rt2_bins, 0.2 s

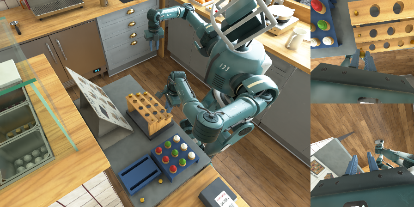R 332 -394 218, 1 0 -100, -100 -7 -1, 29. L 368 49 155, 18 1 -98, 7 -100 0, 17. Base. Camera 574 653 966, -14 -62 -77, -97 24 -1

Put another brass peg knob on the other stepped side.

0 128 128 128 128 128 128 188 128 128 127 128 128 128 255 128 128 128
